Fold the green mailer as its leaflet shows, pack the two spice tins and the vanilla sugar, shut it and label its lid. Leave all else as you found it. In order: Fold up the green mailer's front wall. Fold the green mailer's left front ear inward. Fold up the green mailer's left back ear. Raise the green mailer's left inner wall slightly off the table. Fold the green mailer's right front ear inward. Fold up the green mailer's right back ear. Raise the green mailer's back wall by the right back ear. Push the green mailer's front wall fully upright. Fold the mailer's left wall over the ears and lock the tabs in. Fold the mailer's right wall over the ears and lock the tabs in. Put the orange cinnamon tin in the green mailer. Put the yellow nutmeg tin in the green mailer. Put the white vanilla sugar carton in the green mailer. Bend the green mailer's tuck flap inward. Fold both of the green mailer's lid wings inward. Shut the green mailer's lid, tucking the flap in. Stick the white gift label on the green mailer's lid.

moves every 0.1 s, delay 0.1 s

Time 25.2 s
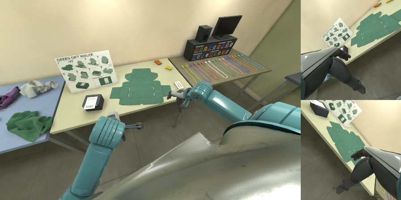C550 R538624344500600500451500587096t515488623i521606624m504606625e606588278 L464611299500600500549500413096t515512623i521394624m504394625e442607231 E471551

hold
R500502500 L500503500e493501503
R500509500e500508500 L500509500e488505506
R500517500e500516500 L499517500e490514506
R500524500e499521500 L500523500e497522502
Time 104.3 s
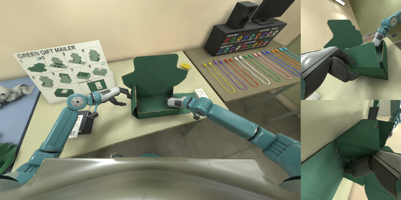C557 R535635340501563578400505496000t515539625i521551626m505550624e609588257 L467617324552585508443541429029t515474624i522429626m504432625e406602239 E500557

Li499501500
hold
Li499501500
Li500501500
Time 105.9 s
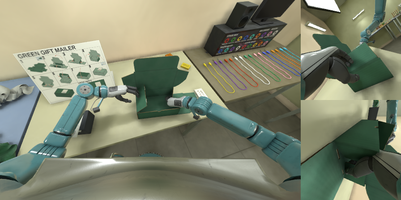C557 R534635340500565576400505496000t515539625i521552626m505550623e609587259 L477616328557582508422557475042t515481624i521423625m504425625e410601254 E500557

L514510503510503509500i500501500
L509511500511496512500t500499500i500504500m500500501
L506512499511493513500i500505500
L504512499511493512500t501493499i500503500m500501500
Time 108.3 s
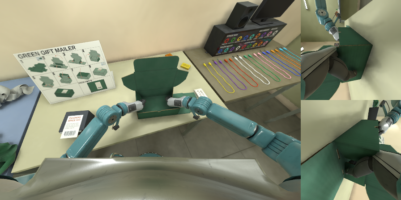C557 R534636340500565576400505496000t515539625i521552626m505550623e609587259 L481630328498570571401511487018t515466623i521432625m504435625e418607236 E500557

L499501503500500500500t502485495m500507498
hold
Lt502486495i499511497
Lt501494498i500505499m500503499
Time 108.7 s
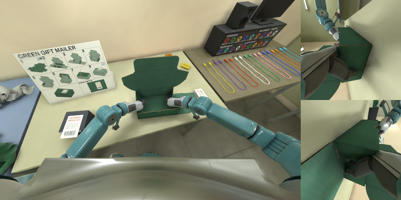C557 R534636340500565576400505496000t515539625i521552626m505550623e609587259 L481630328498570571401510487017t515465623i521433625m504435625e418607236 E500557

Lt500501500i500499500m500499500
Lt500501500i500499500
Lt500501500i500499500m500498500
hold
Lt500502501m500501500
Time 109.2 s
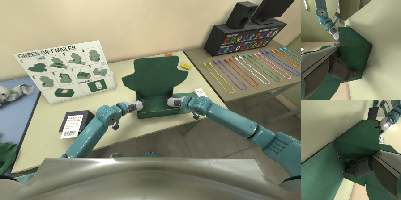C557 R534636340500565576400505496000t515539625i521552626m505550623e609587259 L481630328498570571401510487021t515467623i522430625m504433625e418607236 E500557

Lt501491498i499508499m500505499
Lt502480493i499515496m500509497
Lt503475490i499519495m500510497
Li499516495m500509497
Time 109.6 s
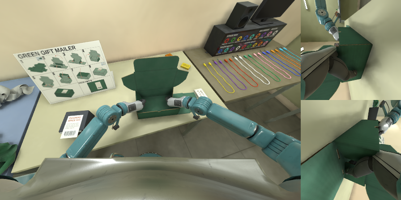C557 R534636340500565576400505496000t515539625i521552626m505550623e609587259 L481631329498570571401510487018t515465623i521432625m504434625e418607236 E500557

L500500501t503477491i499516495m500510497
Lt503481492i499513496m500508497
Lt501492498i500506499m500503499
Lt500501500i500499500m500499500
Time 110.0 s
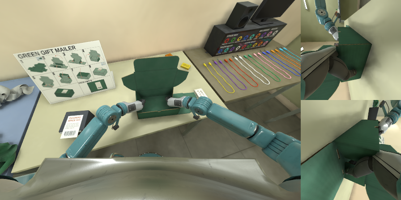C557 R534636340500565576400505496000t515539625i521552626m505550623e609587259 L481631329498570571401510487014t515463623i521434625m504435625e417607236 E500557

Lt500501500i500499500m500499500
Lt500501500
Lm500500499
Lt501502501i500501500m500501500
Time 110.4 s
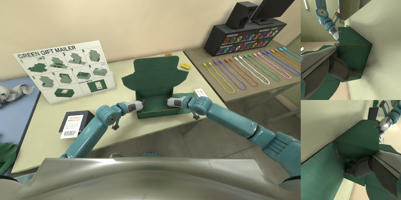C557 R534636340500565576400505496000t515539625i521552626m505550623e609587259 L481631329498570571401511487020t515466623i521431625m504433625e417607236 E500557

Lt502490497i499508498m500505498
Lt503479493i499515496m500509498
Lt503475489i499519494m501510496
Lt503477490
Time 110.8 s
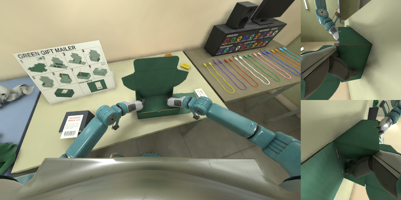C557 R534636340500565576400505496000t515539625i521552626m505550623e609587259 L481631329498570571401510487016t515464623i521433625m504435625e417607236 E500557

Lt503477490m500510497
hold
Lm500509497
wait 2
Lt502486495i500509498m500505498
Lt500498500i500502500m500501500
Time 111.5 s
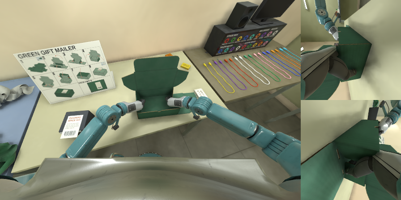C557 R534636340500565576400505496000t515539625i521552626m505550623e609587259 L481631329498570571401510487013t515463623i521435624m504436625e417607236 E500557

Lt501497500m500502500
Lt502485495i499510497m500506498
Lt503473488i499517494m500510496
Lt503473488
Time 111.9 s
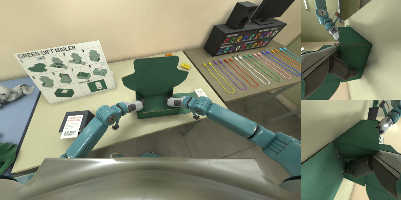C557 R534636340500565576400505496000t515539625i521552626m505550623e609587259 L481631329498570571401511487015t515465624i521434625m504436626e417607236 E500557

Lt504474488i500516494m501510496
hold
Lt502484494i499509497m500506498
Lt500497500i499501500m499501500
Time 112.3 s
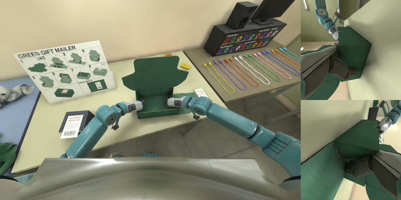C557 R534636340500565576400505496000t515539625i521552626m505550623e609587259 L481631329498570571401510487011t515462623i522437624m505437625e417607236 E500557

Lt501497499i499502500m500502499
Lt502485494i500509497m500506497
Lt504473488i500517494m501510496
hold
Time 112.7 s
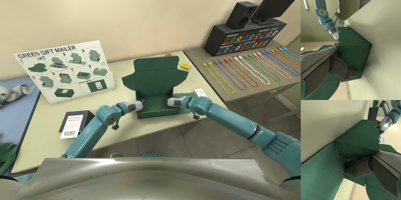C557 R534636340500565576400505496000t515539625i521552626m505550623e609587259 L481631329498570571401510487013t515464624i521436625m504437625e417607236 E500557

hold
hold
Li498514495
hold
hold
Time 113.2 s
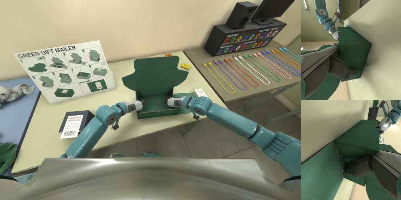C557 R534636340500565576400505496000t515539625i521552626m505550623e609587259 L481631329498570571401510487009t515462623i521438624m505438625e417607236 E500557

Lt502485494i500509497m500505498
Lt501497499i501501499m500501499
Lt501496499i500502500m500502499
Lt502484495i499509498m500506498
Lt503476490i499515495m500508497
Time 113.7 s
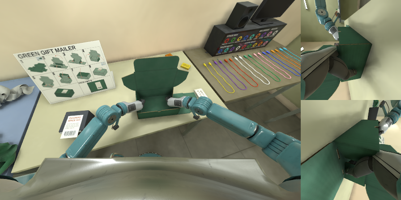C557 R534636340500565576400505496000t515539625i521552626m505550623e609587259 L481631329498570571401511487013t515464623i522436625m505437625e417607236 E500557

Lt503475490m500508497
Lt504473488i499515494m500509496
hold
hold
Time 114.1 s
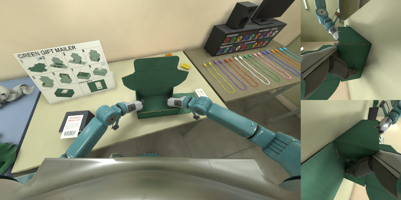C557 R534636340500565576400505496000t515539625i521552626m505550623e610587259 L481631329498570571401510487008t515462623i521439624m505439625e417607236 E500557

Lt504475488
hold
hold
hold
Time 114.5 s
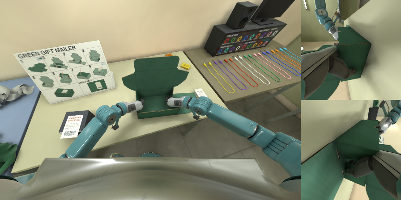C557 R534636340500565576400505496000t515539625i521552626m505550623e610587259 L481631329498570571401510487008t515461623i521439624m504439625e417607236 E500557

L502504501t504477490i499513495m500508497
L502509501t503479491i499512496m500507497
L502513501t503481492i499510496m500506497
L502516501t504482493i500509497m500506498
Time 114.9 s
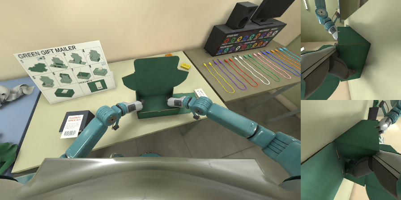C557 R535636340500565576400505496000t515539625i521552626m505550623e610587259 L481631329498569572402511487007t513461623i520439624m504439625e417607236 E500557

L502520501t504483494
L501522501t505484494i500508497m500505498
L501522501t505484494i500506498
hold
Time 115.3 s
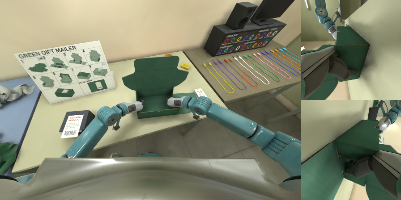C557 R534636341500565576400505496000t515539625i521552626m505550623e609588260 L481633329498570571402512486005t511462623i521443623m504441624e417607236 E500557

R503514500 Li500503499m501502499
Lt507484495
hold
hold
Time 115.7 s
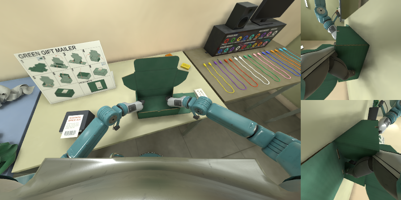C557 R534636341500565576400505496000t515539625i521552626m505550623e609587259 L481633329498572570402512485005t509463623i521444623m505442623e418608236 E500557

L500521502t507484495
L500524502
Lt507484495i500502499m500501500
L500524502
hold
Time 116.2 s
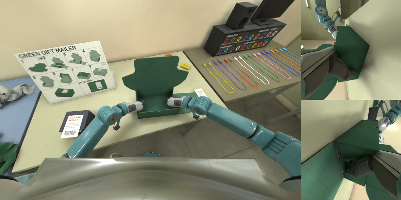C557 R535636341500565576400505496000t515539625i521552626m505550623e609588260 L481633329498572569402512485005t509463623i521444623m505442623e418608237 E500557

hold
L500527502
L500530502
R500502503500500500500 L501502503500500500500
hold
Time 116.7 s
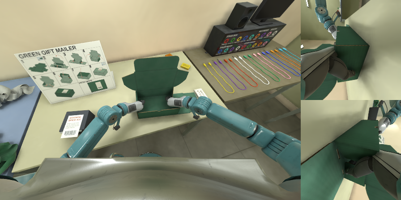C557 R535636341501565576400506496000t515539625i521552626m505550623e609588260 L481634329499572569402513485005t509463623i521444622m505442623e418608237 E500557

Lt508485495
L501503499504501500500t506486495m500502499
Lt505486495
Lt504485495i500505499m500504499
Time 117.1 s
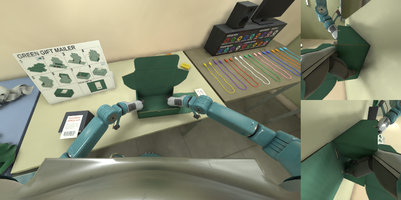C557 R535635341501566576400506496000t515539625i521552626m505550623e609587259 L481633329498574568402512484005t511462623i521443623m505441624e418607237 E500557

hold
L500507499502501501500
L499512499503502501500t503485494
L499516499503502502500
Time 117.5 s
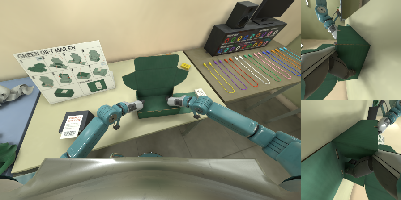C557 R535635340501565576400505496000t515539625i521552626m505550623e609587259 L481633329498573568402513484005t511462623i521444623m505442624e418607236 E500557

L498520499503502502500t506484494
L498524499504502502500
L497528499504503503500i499503499
L497529499504503504500
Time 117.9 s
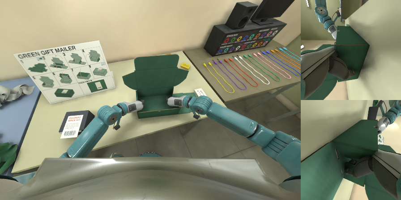C557 R535635341501565576400505496000t515539625i521552626m505550623e609587259 L481633330499572570402513485005t511463623i521444623m505442624e417607237 E500557

R500501502500500500500 L500501502500500500500
hold
Lt507484495
Lt505484495
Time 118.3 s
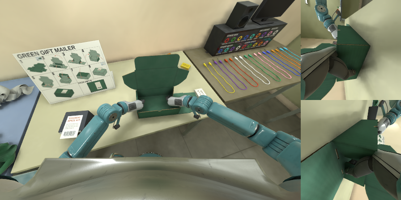C557 R535635340501566575400505496000t515539625i521552626m505550623e610587259 L481633329498575566402512483005t511462623i520443623m505441624e418607237 E500557

hold
Li500505498
L500503499
L500507499502501501500
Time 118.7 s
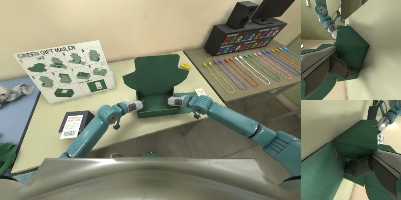C557 R535635341501565576400505496000t515539625i521552626m505550623e610587259 L481633329499573569402513484005t512462624i520443624m505441625e417607237 E500557

L499512498503502502500
L498516497504502502500
L498519496504502503500
L498520496
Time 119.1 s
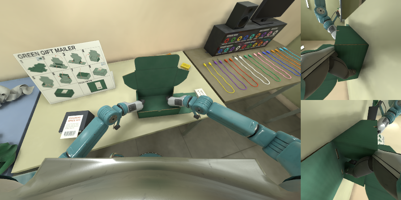C557 R535635341501565576400505496000t515539625i521552626m505550623e609587259 L481633330499571570402513485005t512462624i521443623m505441625e416607237 E500557

Lt505484494
hold
hold
R499501500t502521492i498486494m500496498 L499512499505503502500t504490497i500503499m500502499
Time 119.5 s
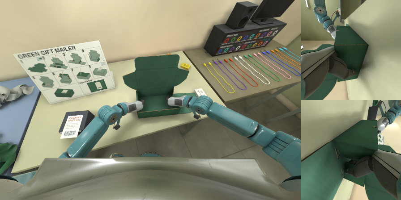C557 R535635341501565576400505496000t515539625i521552626m505550623e609587259 L481634330499572570402512485005t511462623i521443623m505441625e417607237 E500557

Rt500505499i500497499m500499500 L501506502t501498500i500501500m500501500
R499501500t500499500i501501500m500501500 L501501502505503502500t500501500i500499500m500499500
R499498500t500499500i501501500m500501500 L500497501t500501500i500498500m500498500
R500478500t500499499i500501499m500502499 L500497501t499501499i500498500m500497500
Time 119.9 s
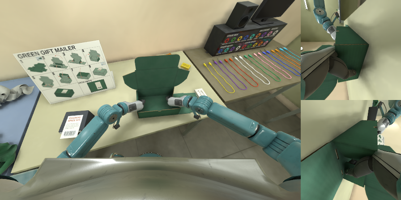C557 R535635340501565576400505496001t515537625i521554626m505551624e610587259 L482633330499571570401511488008t512464624i521442624m505441625e416607238 E500557

R501457501500500500500t500498500i500502500m500503500 Lt504499500i500495502m499502501
R504452500497502502500t500494499i501511500m500508500 Lt504499501i500495502m499504501
R509462500493504504500t500498500i500505500m500504501 Lt503500500
R513476500489506506500t500494499i500507499m500508501 Lt501496499i500502500m500502499
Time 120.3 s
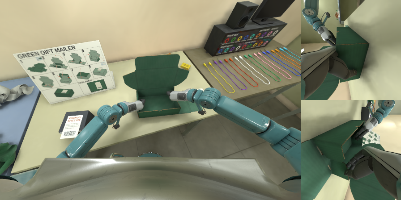C557 R536620340501568574400503498010t515533625i521560626m505557624e613582260 L482632330499569572401511489011t514465625i521437625m504441626e415606238 E500557

R514486501487507508500t500497500m499507501 L499501501t502484494i500510497m501505497
R515492501485508509500 L495501502500501500500t503474489i499517493m501508495
R518494501484509509500 L491501505500502500500t504473487i499516493m501510495
R518494501484509509500 L487500507500503500500t503474488
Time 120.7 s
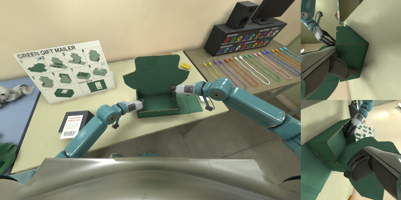C557 R542614339499580559401493509020t515529624i521564625m504564625e617576262 L480632330500569572401511490005t515461623i520443624m504441625e414606238 E500557

R518494501485509508500 L485500508500503500500i500513495
R518493501485508508500 L484500508501504500500t503475489m500511495
R519494501484508509500t500501500m500499500 L483500509501504500500e480487510
R518494501484509509500 L482500509500505500500e480486511
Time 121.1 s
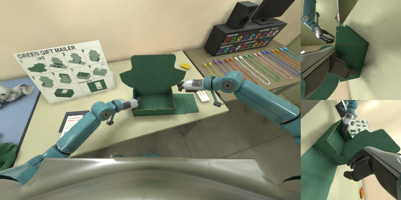C557 R549611339495591540404484523020t515529624i521564625m504564625e621572261 L474632334503569573401510495004t514461623i521443624m504441625e407602242 E500557

R518495501484509509500 L483500509500504499500
R518494501485509509500 L489500506
R519494501485509509500i500499500 L496500502500501500500
R519494500485508509500 L500500500
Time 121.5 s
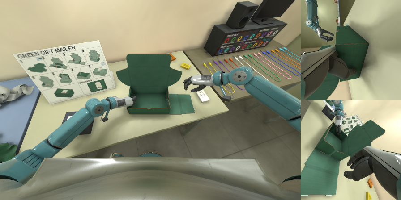C557 R557609338486597520411479540019t515530624i521564625m504563625e623569261 L469632337507569572401511499004t514461623i521443624m504441625e400597246 E500557

R519495501485508509500
R517496501485509508500
R516498501486510508500
R515501500489513508500
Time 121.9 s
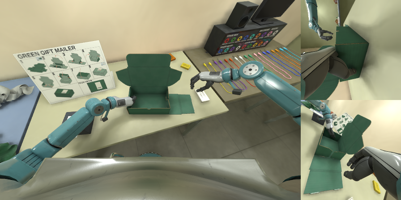C557 R564607338475597501419479555018t515530624i521563625m504563625e623567261 L469632337507569572401510499004t514461623i521443624m504441625e400597246 E500557

R514504500492516507500
R513505500493517506500
R511506500494517507500
R511506500494518507500
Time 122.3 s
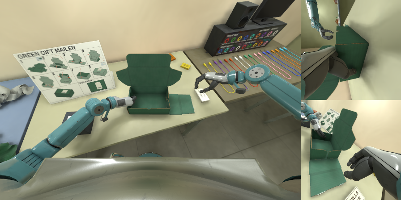C557 R569608338465594496436479574018t515530624i521563625m504563625e626566257 L469632337507569572401510499004t514461623i521443624m504441625e400597246 E500557

R511506500494518506500
R511506501494518506500
R510506501495516506500
R507504500497510504500
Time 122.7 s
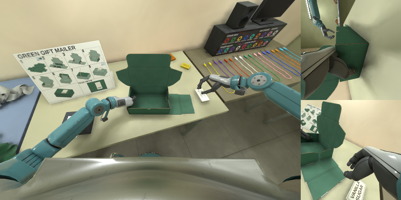C557 R573611338455589498460481590018t515530624i521563625m504563625e628564252 L469632337507569572401510499004t514461623i521443624m504441625e400597246 E500557

hold
hold
R500500500500500500500
hold
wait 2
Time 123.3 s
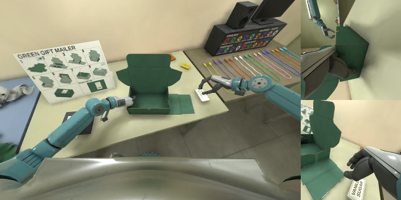C557 R574611338453588500466482592018t515530624i521563625m504563625e629563250 L469632337507569572401510499004t514461623i521443624m504441625e400597246 E500557

R499500499 L499500500
Lt502476489
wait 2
R506520497499503502500 L500500501501501500500
R509540495498505503500 L501500501501502499500
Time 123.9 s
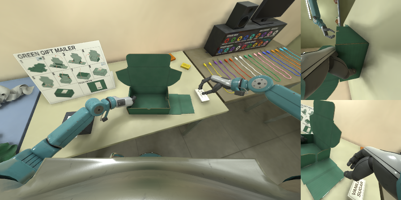C557 R574611338453588500465482592018t515530624i521563625m504563625e629563250 L468632337507569572401510499004t514461623i521443624m504441625e399597246 E500557

R503550495498504503500 L500500501500502496500
R493547499 L498500500500501494500
R480535500 L497500500500500492500
R472520500 L497500500500500491500
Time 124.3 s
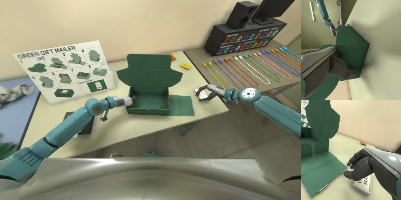C557 R575629337450586500471483594018t515530624i521563625m504563625e625572248 L468632337511568572401515501004t514461623i521443624m504441625e397595247 E500557

R479508500 L497500500501500492500
R491503500 L496500500501500492500
hold
hold
